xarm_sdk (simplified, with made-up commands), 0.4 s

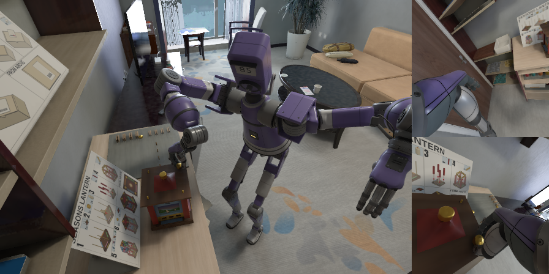R 462 -111 209, 0 4 -100, 4 -100 -4, 18, tips 14 29 124, 24 63 125, 6 62 125, -10 43 56. L 300 501 368, 0 0 -100, -100 0 0, 96, tips 15 12 123, 21 -106 124, 4 -106 125, -13 -107 122. Base. Camera 860 422 893, -57 -53 -63, -66 75 -4
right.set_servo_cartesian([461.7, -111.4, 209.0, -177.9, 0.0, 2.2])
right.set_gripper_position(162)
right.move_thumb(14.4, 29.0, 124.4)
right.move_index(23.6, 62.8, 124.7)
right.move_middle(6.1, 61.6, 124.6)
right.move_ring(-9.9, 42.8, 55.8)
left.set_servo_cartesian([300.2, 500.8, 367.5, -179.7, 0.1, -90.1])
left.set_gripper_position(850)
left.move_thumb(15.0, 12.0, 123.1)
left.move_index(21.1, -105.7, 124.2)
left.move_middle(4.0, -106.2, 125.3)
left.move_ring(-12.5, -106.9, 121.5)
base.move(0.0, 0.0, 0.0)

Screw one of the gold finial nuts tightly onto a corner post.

right.set_servo_cartesian([461.8, -113.6, 209.0, -177.4, 0.4, 3.2])
right.set_gripper_position(45)
right.move_thumb(14.6, 29.1, 124.5)
right.move_index(23.6, 62.4, 124.7)
right.move_middle(5.7, 61.2, 124.6)
right.move_ring(-9.9, 42.4, 55.8)
left.set_servo_cartesian([300.5, 500.1, 367.6, -179.8, 0.1, -90.1])
base.move(0.1, -0.1, 0.0)
